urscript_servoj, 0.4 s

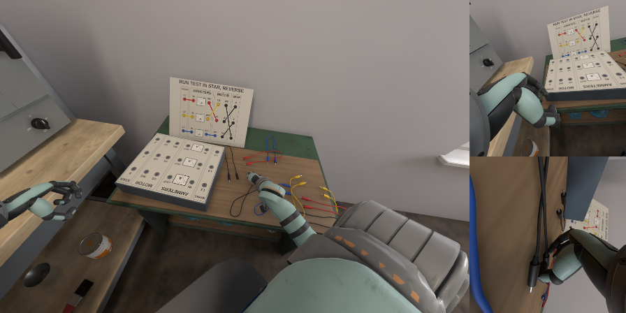R joints -14 16 5 121 4 -57 -10, 379 -416 14, 22 -69 -69, 95 31 0, 11, tips 14 23 90, 14 56 91, 6 37 62. L joints 36 38 -10 122 91 -102 70, 468 133 224, -15 -45 -88, -95 31 0, 12, tips 14 -22 90, 14 -57 92, 6 -37 62. Torso joints 217. Base. Head -36 41. Camera 141 -49 612, 50 -44 -75, -57 -81 9
servoj([-0.2452, 0.2784, 0.0875, 2.1142, 0.0681, -0.9998, -0.1705]) # right
rq_move(220) # right
set_thumb([0.014, 0.023, 0.090]) # right
set_index([0.014, 0.056, 0.091]) # right
set_middle([0.006, 0.037, 0.062]) # right
servoj([0.6210, 0.6680, -0.1673, 2.1214, 1.5901, -1.7771, 1.2227]) # left
rq_move(218) # left
set_thumb([0.014, -0.022, 0.090]) # left
set_index([0.014, -0.057, 0.092]) # left
set_middle([0.006, -0.037, 0.062]) # left
set_torso([0.217])
set_base([0.000, 0.000, 0.0000])
set_head([-0.6203, 0.7184])

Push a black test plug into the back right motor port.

servoj([-0.2477, 0.2835, 0.0851, 2.1146, 0.0716, -0.9954, -0.1733]) # right
rq_move(244) # right
set_thumb([0.015, 0.027, 0.090]) # right
set_index([0.015, 0.050, 0.092]) # right
servoj([0.6217, 0.6681, -0.1677, 2.1218, 1.5901, -1.7776, 1.2238]) # left
rq_move(219) # left
set_thumb([0.014, -0.023, 0.090]) # left
set_index([0.014, -0.057, 0.091]) # left
set_middle([0.005, -0.037, 0.062]) # left
set_head([-0.6190, 0.7180])
